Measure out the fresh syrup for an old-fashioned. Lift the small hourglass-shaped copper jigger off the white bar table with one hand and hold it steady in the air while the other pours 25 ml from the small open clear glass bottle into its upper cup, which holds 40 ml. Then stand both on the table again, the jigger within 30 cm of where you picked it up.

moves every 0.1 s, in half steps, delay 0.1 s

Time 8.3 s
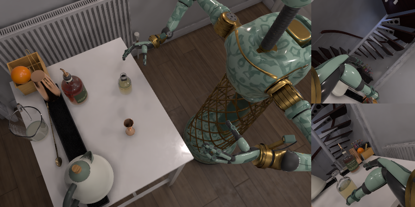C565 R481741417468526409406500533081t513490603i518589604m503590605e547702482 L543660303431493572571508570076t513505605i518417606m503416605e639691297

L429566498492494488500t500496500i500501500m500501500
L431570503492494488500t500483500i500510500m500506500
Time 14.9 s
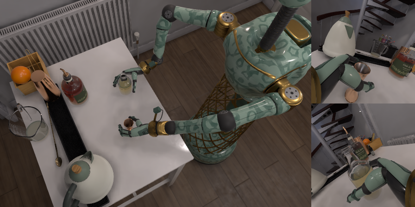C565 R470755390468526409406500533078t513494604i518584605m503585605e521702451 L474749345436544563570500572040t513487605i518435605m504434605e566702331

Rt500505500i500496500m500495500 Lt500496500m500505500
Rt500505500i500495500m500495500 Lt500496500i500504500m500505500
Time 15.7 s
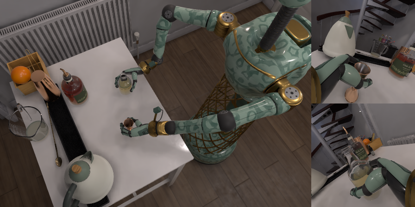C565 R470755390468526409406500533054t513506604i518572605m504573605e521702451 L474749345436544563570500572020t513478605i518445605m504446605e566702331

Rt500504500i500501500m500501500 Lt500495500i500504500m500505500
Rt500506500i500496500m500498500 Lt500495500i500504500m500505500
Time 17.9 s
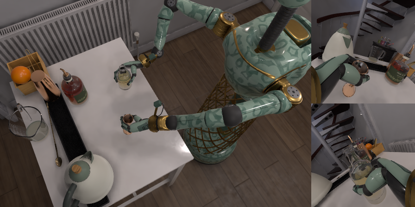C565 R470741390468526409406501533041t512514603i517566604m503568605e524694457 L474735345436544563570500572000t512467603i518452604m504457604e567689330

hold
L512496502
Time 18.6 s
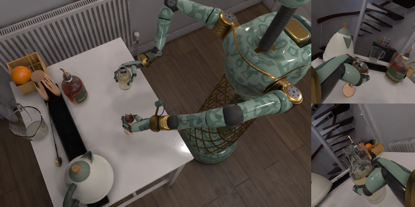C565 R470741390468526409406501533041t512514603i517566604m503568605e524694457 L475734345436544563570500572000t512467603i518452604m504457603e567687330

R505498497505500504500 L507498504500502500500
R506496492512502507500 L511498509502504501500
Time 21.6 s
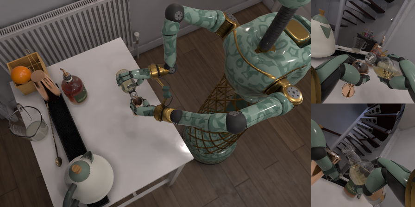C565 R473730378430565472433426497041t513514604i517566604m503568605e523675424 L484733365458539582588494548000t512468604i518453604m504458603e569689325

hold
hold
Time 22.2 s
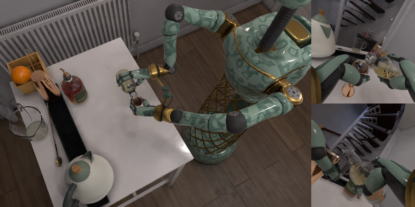C565 R473729378429565472433426496041t513514604i517566604m503568605e523674424 L484733365458539582588493548000t512468604i518453604m504458603e569689325

R515488497511500506500
R514488499511500506500t504539486i500474493
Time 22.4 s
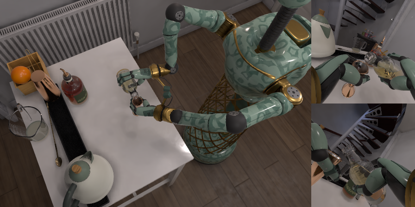C565 R474728378428565474434425494041t513514604i517566604m503568605e523674424 L484733365458539582588493548000t512468604i518453604m504458603e569689325

R510490498509500505500
R506492499507500504500
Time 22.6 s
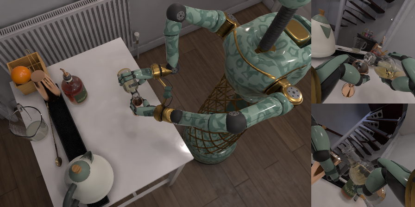C565 R475727378427564477436424491041t513514604i518566604m503568605e524673422 L484733365458539582588494548000t512468604i518453604m504458603e569689324

R504492501507500504500
R504492501506500502500
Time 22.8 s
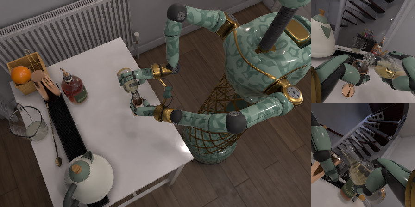C565 R475727378426564478437423489041t513514604i518565604m504568605e524672422 L484733365458539582588493548000t512468604i518453604m504458603e569689325

R504494501504500501500
R504494501504500501500
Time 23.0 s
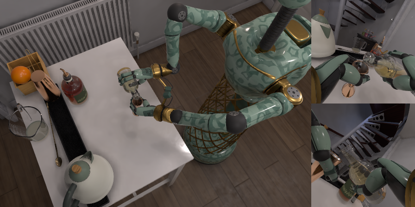C565 R475726378426564480437423487041t513514604i518565604m504568605e525671422 L484733365458539582588493548000t512468604i518453604m504458603e569689325

hold
R506496499502500501500
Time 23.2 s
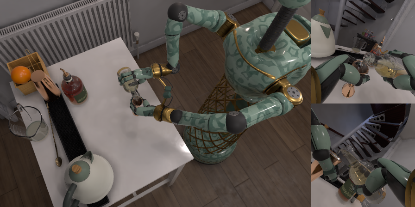C565 R475726378425564480438423487041t513514604i518565604m504568605e525671422 L484733365458539582588493548000t512468604i518453604m504458603e569689325

hold
hold
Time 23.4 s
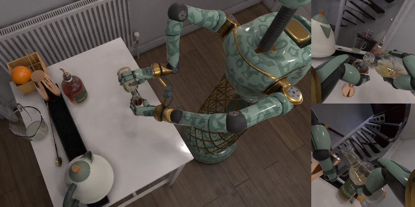C565 R475726378425563481438423486041t513514604i518565604m504568605e525671421 L484733365458539582588494548000t512468604i518453604m504458603e569689325

hold
hold
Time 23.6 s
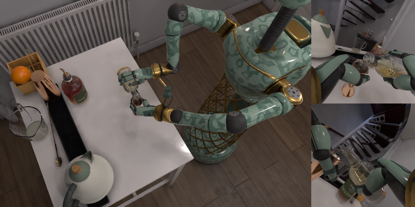C565 R475726378425563481438423486041t513514604i518565604m504568605e525671421 L484733365458539582588493548000t512468604i518453604m504458603e569689325

hold
hold
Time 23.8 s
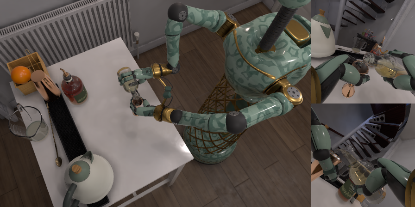C565 R475726378425563481438423486041t513514604i518565604m504568605e525671421 L484733365458539582588493548000t512468604i518453604m504458603e569689325

hold
L509498505
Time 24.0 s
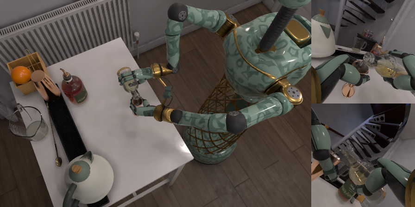C565 R475726378425563481438423486041t513514604i518565604m504568605e525671421 L484733365458539582588493548000t512468604i518453604m504458603e569689325

hold
hold
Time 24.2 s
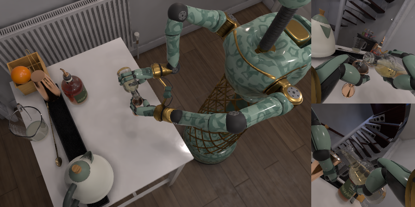C565 R475726378425563481438423486041t513514604i518565604m504568605e525671421 L484733365458539582588493548000t512468604i518453604m504458603e569689325

hold
hold
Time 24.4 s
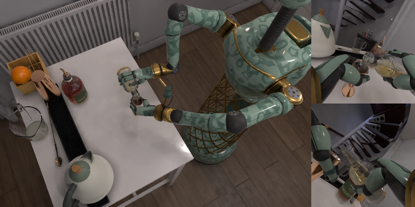C565 R475726378425563481438423486041t513514604i518565604m504568605e525671421 L484733365458539582588493548000t512468604i518453604m504458603e569689325

hold
R506496499502500501500
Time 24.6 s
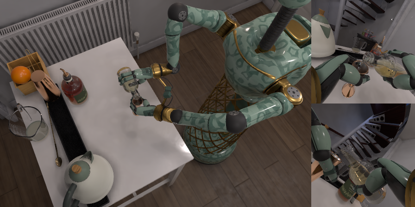C565 R475726378425563481438423486041t513514604i518565604m504568605e525671421 L484733365458539582588493548000t512468604i518453604m504458603e569689325

hold
hold
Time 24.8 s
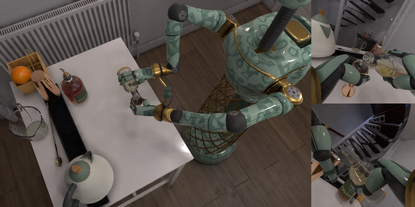C565 R475726378425563481438423486041t513514604i518565604m504568605e525671421 L484733365458539582588493548000t512468604i518453604m504458603e569689325

hold
hold
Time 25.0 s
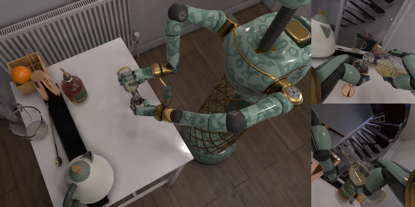C565 R475726378425563481438422486041t513514604i518565604m504568605e525671421 L484733365458539582588493548000t512468604i518453604m504458603e569689325

hold
hold
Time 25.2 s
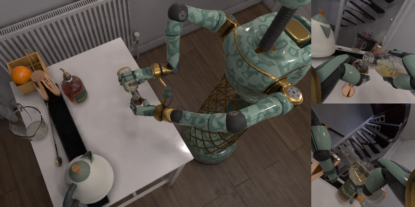C565 R475726378425563481438422486041t513514604i518565604m504568605e525671421 L484733365458539582588493548000t512468604i518453604m504458603e569689325

hold
hold
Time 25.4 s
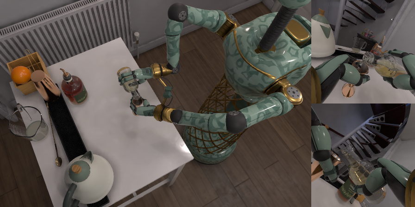C565 R475726378425563481438422486041t513514604i518565604m504568605e525671421 L484733365458539582588493548000t512468604i518453604m504458603e569689325

Lt502494498i499503499
hold
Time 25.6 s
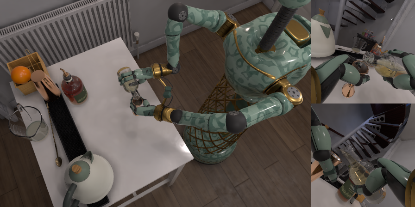C565 R475726378425563481438422486041t513514604i518565604m504568605e525671421 L484733365458539582588493548000t512468604i518453604m504458603e569689325

hold
hold
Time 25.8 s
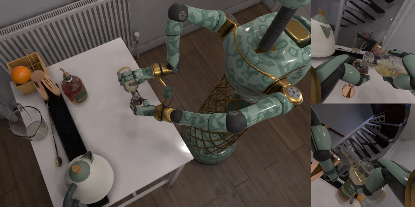C565 R475726378425563481438422486041t513514604i518565604m504568605e525671421 L484733365458539582588493548000t513468603i517453604m504458603e569689325

hold
hold
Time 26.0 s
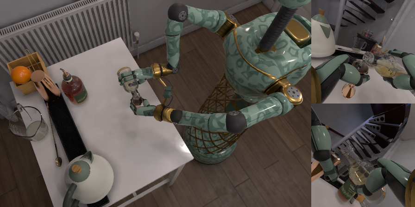C565 R475726378425563481438422486041t513514604i518565604m504568605e525671421 L484733365458539582588493548000t513468603i517453604m504458603e569689325

hold
hold
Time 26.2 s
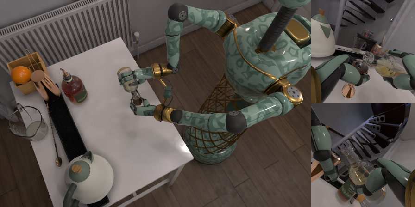C565 R475726378425563481438422486041t513514604i518565604m504568605e525671421 L484733365458539582588493548000t513468603i517453604m504458603e569689325

hold
hold
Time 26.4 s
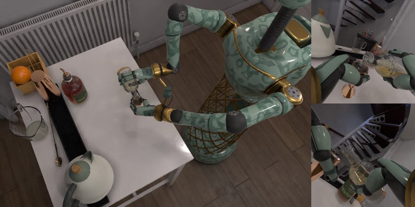C565 R475726378425563481438422486041t513514604i518565604m504568605e525671421 L484733365458539582588493548000t513468603i517453604m504458603e569689325

hold
hold
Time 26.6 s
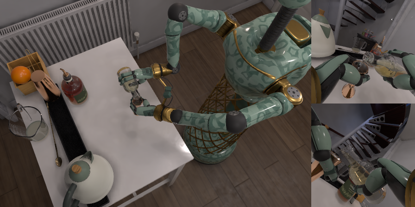C565 R475726378425563481438422486041t513514604i518565604m504568605e525671421 L484733365458539582588493548000t513468603i517453604m504458603e569689325

R504496501502500501500
Lt500495499
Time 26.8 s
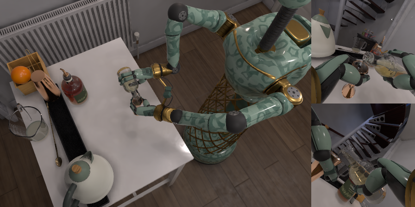C565 R475726378425563481439422486041t513514604i518565604m504568605e525671421 L484733365458539582588493548000t513468603i517453604m504458603e569689325

hold
hold
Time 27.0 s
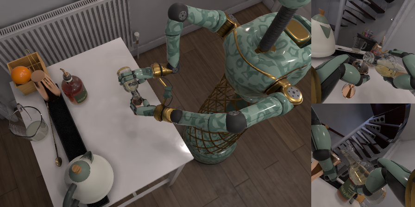C565 R475726378425563481439422486041t513514604i518565604m504568605e525671421 L484733365458539582588493548000t513468604i517453604m504458603e569689325

hold
hold
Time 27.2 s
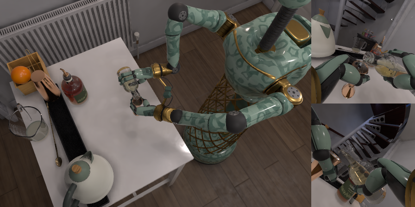C565 R475726378425563481439422486041t513514604i518565604m504568605e525671421 L484733365458539582588493548000t512468604i517453604m504458603e569689325

R506496499503500500500
hold
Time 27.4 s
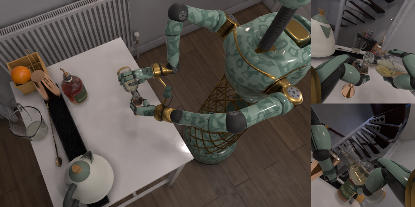C565 R475726378425563482439422485041t513514604i518565604m504568605e525671421 L484733365458539582588493548000t512468604i517453604m504458603e569689325

hold
hold
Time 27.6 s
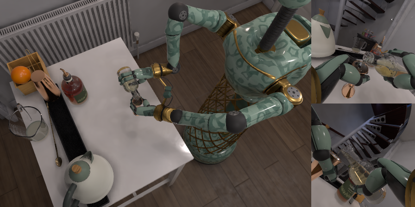C565 R475726378425563482439423485041t513514604i518565604m504568605e526671421 L484733365458539582588493548000t512468604i517453604m504458603e569689325

hold
hold
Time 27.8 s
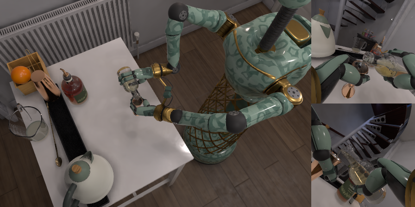C565 R475726378425563482439423485041t513514604i518565604m504568605e526671421 L484733365458539582588493548000t512468604i517453604m504458603e569689325

hold
R506500499496500499500
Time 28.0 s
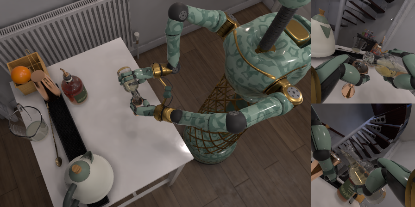C565 R475726378425563482439423485041t513514604i518565604m504568605e526671421 L484733365458539582588493548000t512468604i517453604m504458603e569689325

R506504499491500495500
R504508498487500494500
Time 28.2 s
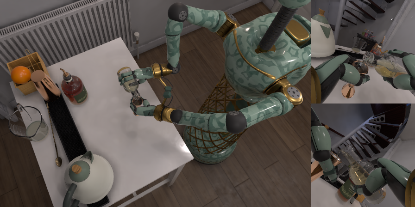C565 R475726378425564480438423487041t513514604i518565604m504568605e525671421 L484733365458539582588493548000t512468604i517453604m504458603e569689325

R504512498484500492500
R506512499485500493500
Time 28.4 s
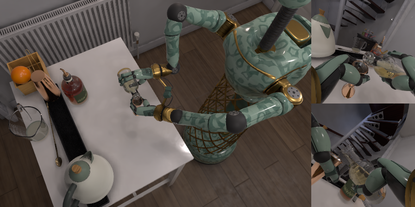C565 R475728378428565476435424493041t513514604i518565604m504568605e524673422 L484733365458539582588493548000t512468604i517453604m504458603e569689325

R506506499488500495500
R506502499493500496500
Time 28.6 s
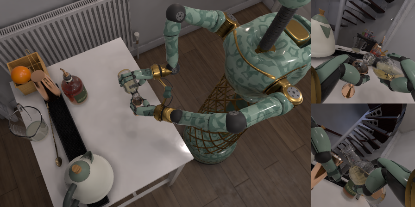C565 R475729378429565472434425496041t513514604i518565604m504568605e523674423 L484733365458539582588493548000t512468604i517453604m504458603e569689325

Lt501493498m500499501
hold
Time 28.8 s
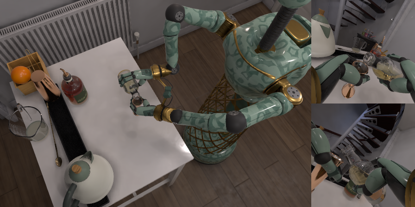C565 R475729378429565471433426497041t513514604i518565604m504568605e523674423 L484733365458539582588493548000t512468604i517453604m504458603e569689325

hold
hold
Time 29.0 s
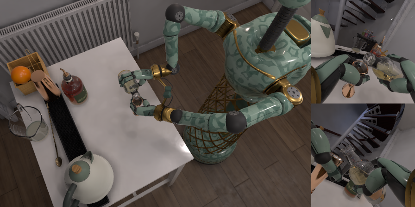C565 R475729378429565472433426497041t513514604i518565604m504568605e523674423 L484733365458539582588494548000t512468604i517452604m503457604e569689325

hold
hold
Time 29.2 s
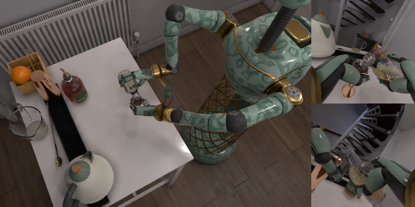C565 R475729378429565472433426497041t513514604i518565604m504568605e523674423 L484733365458539582588494548000t512468604i517452604m503457604e569689325

hold
hold
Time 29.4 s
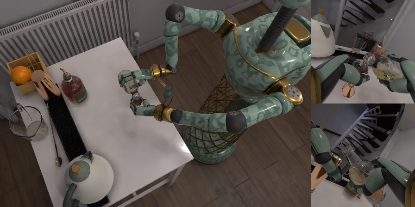C565 R475729378429565472433426497041t513514604i518565604m504568605e523674423 L484733365458539582588493548000t512468604i517452604m503457604e569689325

hold
hold
